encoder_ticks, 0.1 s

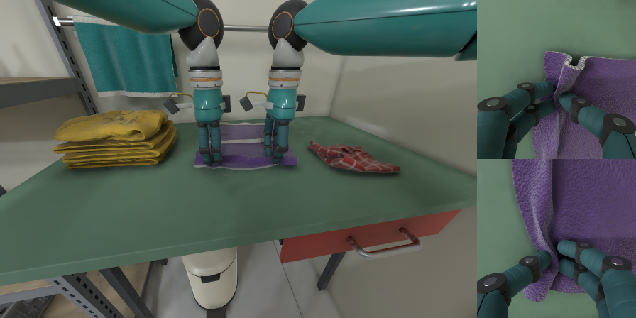R joints 78 32 -60 72 73 -92 50, 537 -86 879, 0 0 -100, 100 5 0, 6, tips 0 -14 146, 12 9 147, -12 8 147. L joints 94 34 -89 74 96 -74 -120, 525 55 880, 0 -2 -100, 100 3 0, 4, tips 0 12 146, 12 -12 147, -12 -8 148. Torso joints 482. Base. Head 0 30. Camera 198 0 1062, 87 0 -50, 0 -100 0
2933,2409,1362,2871,2883,1000,2616,6,0,-14,146,12,9,147,-12,8,147,3121,2429,1039,2885,3137,1209,684,4,0,12,146,12,-12,147,-12,-8,148,482,0,0,2048,2047,2390

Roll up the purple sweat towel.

2937,2417,1367,2888,2891,988,2626,0,0,-1,141,12,-1,143,-12,-1,143,3142,2440,1029,2900,3156,1207,690,0,0,5,143,12,-7,145,-12,-3,145,482,0,0,2048,2046,2389
